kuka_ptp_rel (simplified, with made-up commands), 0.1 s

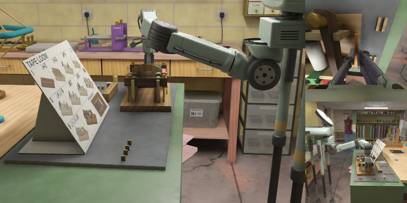R joints -2 108 87 83 72 98 -86, 649 -357 947, -1 6 -100, 7 -100 -6, 5. Torso joints 619. Base. Camera 474 1246 1306, 9 -95 -29, -100 -10 0

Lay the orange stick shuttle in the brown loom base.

GRIP(0.1)
